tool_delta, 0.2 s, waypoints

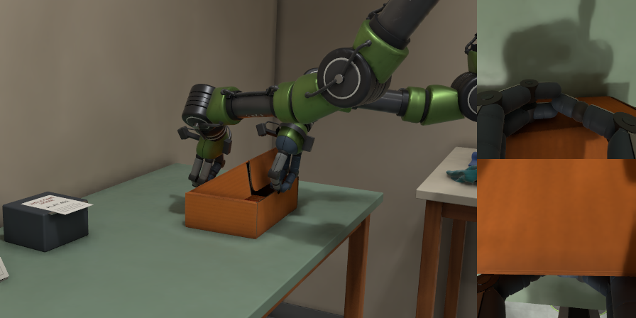R 91 379 1377, -24 97 -4, 39 14 91, 0, tips 0 -4 129, 12 4 130, -12 4 130. L -63 401 1479, -13 95 28, 46 -19 87, 0, tips 0 4 129, 12 -4 131, -12 -5 131. Base. Camera 455, 1 22 98, 100 -3 0

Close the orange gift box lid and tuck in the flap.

R504500499500499500500t500501500i500500500m500499500 L496500502500500499500t500500500i500502499m500501500 B500500500
